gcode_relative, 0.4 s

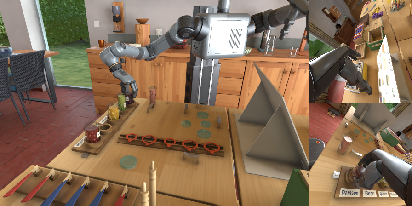R 179 -569 73, -1 1 -100, 76 64 0, 48, tips 17 12 124, 26 77 125, 6 76 125, -14 43 56. L 588 -44 384, 0 0 -100, -100 0 0, 96, tips 17 13 122, 29 -106 123, 6 -107 125, -18 -107 121. Base. Camera 1136 -673 458, -88 22 -41, 25 97 0

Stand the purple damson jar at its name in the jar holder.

T1 G91 G1 X0.0 Y-0.3 Z10.8 A0.0 B0.0 C0.0 S70.2
T1 M100 (thumb) -0.2 -10.5 0.1
T1 M100 (index) 1.3 13.3 0.2
T1 M100 (middle) 0.0 14.6 0.3
T1 M100 (ring) -0.1 -1.2 5.3
